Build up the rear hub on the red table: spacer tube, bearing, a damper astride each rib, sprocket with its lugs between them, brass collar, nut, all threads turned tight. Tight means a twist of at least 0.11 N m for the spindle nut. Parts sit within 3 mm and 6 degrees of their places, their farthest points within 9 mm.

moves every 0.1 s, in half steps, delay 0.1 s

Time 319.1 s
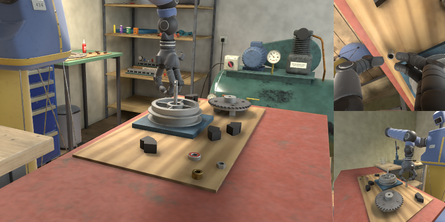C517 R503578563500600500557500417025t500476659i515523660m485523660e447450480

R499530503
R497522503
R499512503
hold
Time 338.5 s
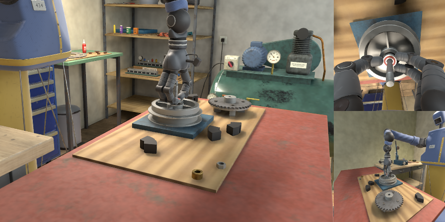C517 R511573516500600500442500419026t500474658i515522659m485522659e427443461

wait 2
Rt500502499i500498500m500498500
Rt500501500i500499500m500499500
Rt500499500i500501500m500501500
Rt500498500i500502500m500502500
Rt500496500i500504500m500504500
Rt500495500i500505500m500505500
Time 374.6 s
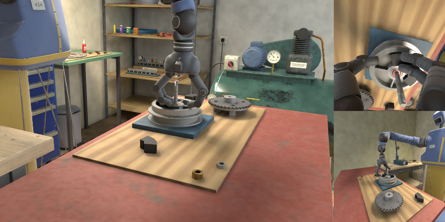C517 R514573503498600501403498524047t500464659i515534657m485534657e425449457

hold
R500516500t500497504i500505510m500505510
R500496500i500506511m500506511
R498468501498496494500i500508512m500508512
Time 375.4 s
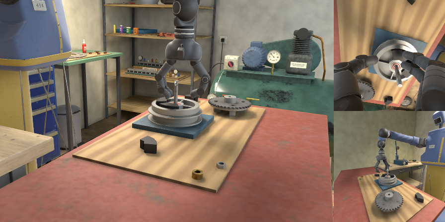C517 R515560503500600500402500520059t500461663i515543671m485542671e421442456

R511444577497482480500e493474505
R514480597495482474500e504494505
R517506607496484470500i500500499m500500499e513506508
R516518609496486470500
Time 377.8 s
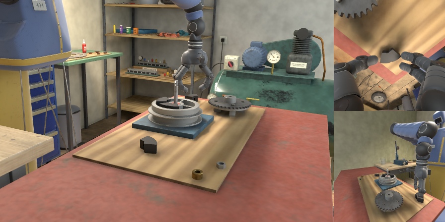C517 R531579591500600500404500472054t500461663i515538665m485537665e466453513

R499498503
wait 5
R499498503
hold
hold
R498516501
R496532501500502500500e506522506
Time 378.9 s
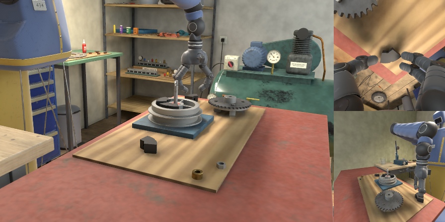C517 R531579591500600500404500472054t500461663i515538665m485537665e466453513

R496536501
R498530501
R498520501
R499508503
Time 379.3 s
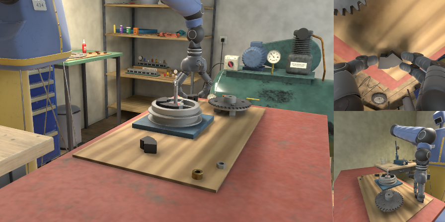C517 R531586591500600500404500473054t500461663i515538665m485537665e466457514

hold
hold
hold
Rt500505496i500495495m500495495
hold
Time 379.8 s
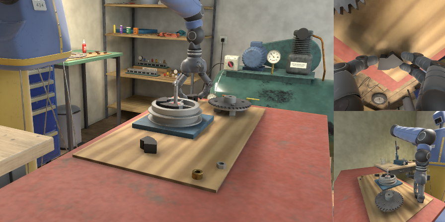C517 R531588591500600500404500473054t500461663i515537665m485537665e467458514

Ri500496496m500496496
Rt500498502i500497499m500501500
Rt500497504i500495500
hold
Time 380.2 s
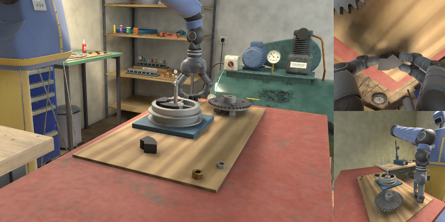C517 R531588591500600500404500473048t500463661i515532660m485534661e467458514

Ri500495500
Ri500495500
Rt500503496i500499499m500499499
Rt500506495i500499499m500498499
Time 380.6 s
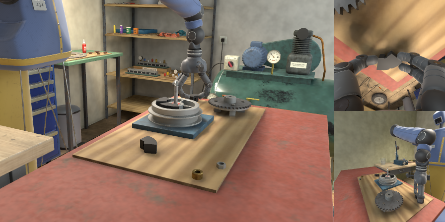C517 R531588591500600500404500473047t500461663i515527661m485535661e467458514

Rt500508495i500498498m500496499
Rt500506498i500496498
Rt500504498i500494498m500496498
Rt500504498
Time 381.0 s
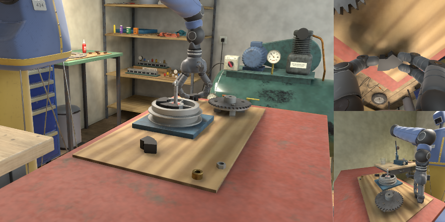C517 R531588591500600500404500473044t500465660i515528660m485533661e467458514

hold
hold
R498478501500504500500
R498458501500508500500
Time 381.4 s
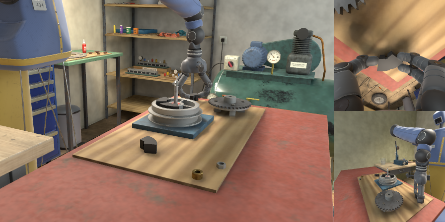C517 R531588591500600500404500473043t500464659i515528660m485532660e467458514

R496450495500514500500
R495452485500520500500
R488456460498528501500
R481462437498534501500
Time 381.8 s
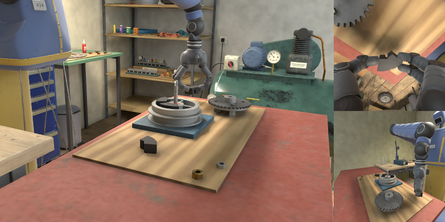C517 R530579589500600500401500483043t500464659i515528660m485532660e465453511

R479466423500536500500e466486434
R477470417500538500500
R476472415500538500500
R476474415500538500500e458468443
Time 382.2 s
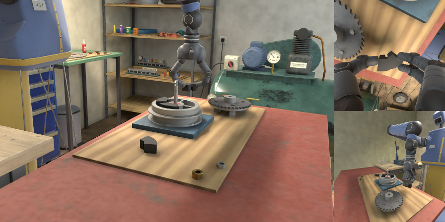C517 R525571571501600500401501513043t500464659i515528660m485532660e457450497

R475474413501536502500e455460446
R476470415499536503500e453478440
R473474412498538501500e454500438
R475476413498538501500e452500438
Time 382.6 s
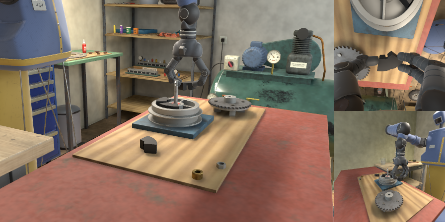C517 R521566552500600500408500540043t500464659i515528660m485532660e447444483

R476476415500536500500t500504499i500494497e452498443
R477474417500536500500e451498445
R479478431500532500500e459500457
R483486447499526503500e472490474
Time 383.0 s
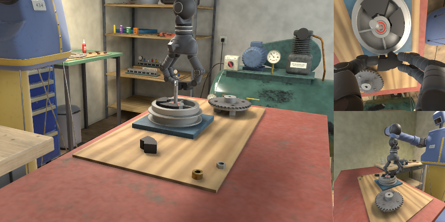C517 R516561533501600500423500563043t500464659i515527659m485532659e436443469

R490498467499518503500e487484492
R496506484498510501500e496488499
R498516494498506501500e503502501
R498522501e504514499
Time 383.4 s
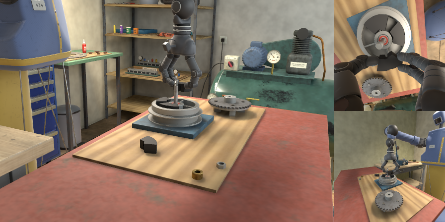C517 R514562526500600500431500572043t500464659i515527659m485532659e431440466

R497518503500502500500e504516499
R496508501
R498500501499500498500
R499498503
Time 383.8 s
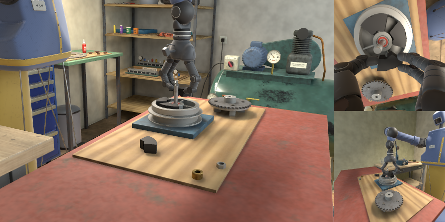C517 R514566526500600500432500573043t500464659i515527659m485532659e432441466

hold
hold
hold
R497506503m500497498
R497514503
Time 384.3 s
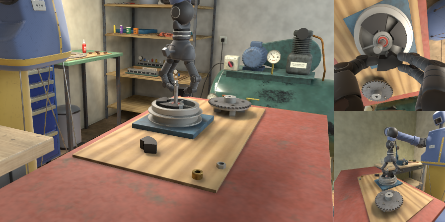C517 R514566526500600500431500573043t500464659i515527659m485532659e432442466

R497514503
R499510503
R499510503
R499510503
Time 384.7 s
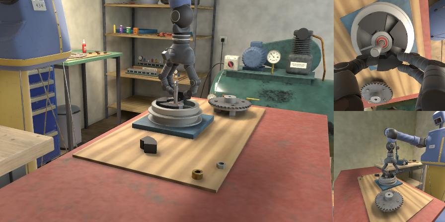C517 R514569526500600500431500573043t500464660i515527659m485532658e432444466

R499508503
R499506503
R499504503500502500500
R499504503
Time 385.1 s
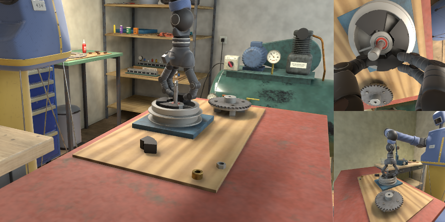C517 R514571526500600500431500573043t500464659i515527659m485531658e433445466

hold
hold
hold
Rt500504499i500496499m500499500
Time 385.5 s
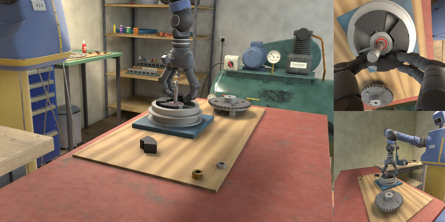C517 R514572526500600500432500573043t500464659i515527658m485531658e433446466

Rt500501500i500499500
R499498503t500499501i500501500m500501500
R499484504t500499502m500501501
R499468504i500501500
R501458502500496500500
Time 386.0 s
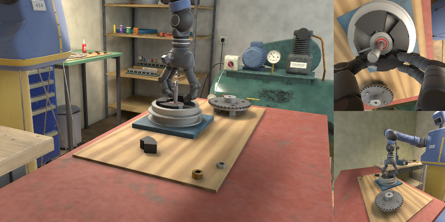C517 R514571526500600500432500573045t500462660i515528659m485532658e433445465

R506462498500492500500e498478505
R516476492500486500500
R529490487498478501500t500501499
R533498486498476501500
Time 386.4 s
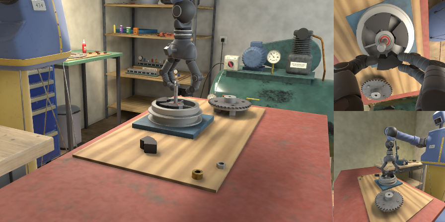C517 R515565526500600500429500570046t500462661i515528659m485533659e432441466

R530500489500478500500
R519506493500484500500t500501499m500500499
R509516497499490498500
R502522499t500501499m500499499
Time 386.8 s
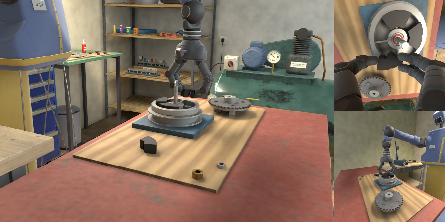C517 R522566522499600500418499557046t500462661i515528659m485533659e435441469

R500524500t500501498i500499499
R499524503
R499524503t500502498
R499522504t500501498
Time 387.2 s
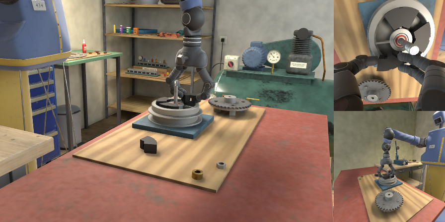C517 R523571522500600500417500556045t500463659i515528658m485532658e436444469

R501524504i500499501m500500501
R502520506
R502516506i500498502
R502512506
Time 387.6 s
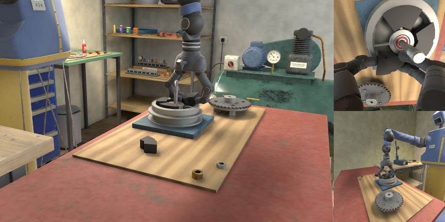C517 R522574521500600500417500556046t500463656i515530657m485533658e436446469

Ri500497502
hold
Ri500496502
Rt500502501i500501503m500500501
R502508506t500503502i500500502m500499501
R502504506t500505502i500499502m500497501
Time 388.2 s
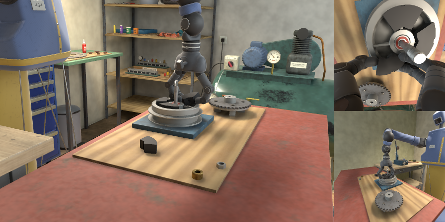C517 R522574521500600500417500556046t500464656i515530657m485534659e436446469

R500502506i500498501m500496500e506500506
R498502507t500504501
R498502507
R500500506i500496500
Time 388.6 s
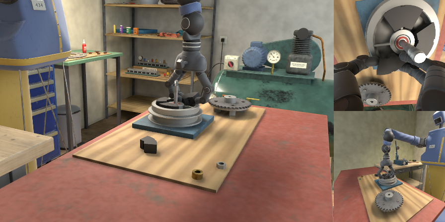C517 R522574521500600500417500556045t500465657i515531658m485534660e436445469

R500492506
R500480506
R499464504
R498452507
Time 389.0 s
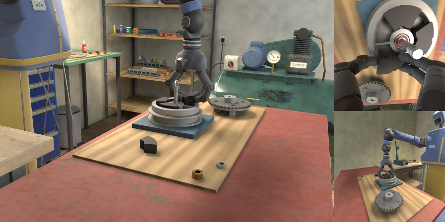C517 R523572522500600500417500555045t500465658i515531659m485534660e436444469

R494452530496504506500
R491464557493506511500
R492482584489508517500e563486581
R491496599488512519500e577494602
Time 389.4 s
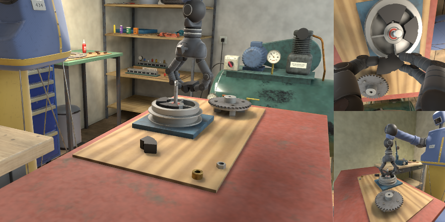C517 R521564529496600497419498558045t500465658i515531659m485534660e439440474

R489502606486512520500
R487508600486512520500
R487524588486510520500e570506624
R490544572488510519500e562494631
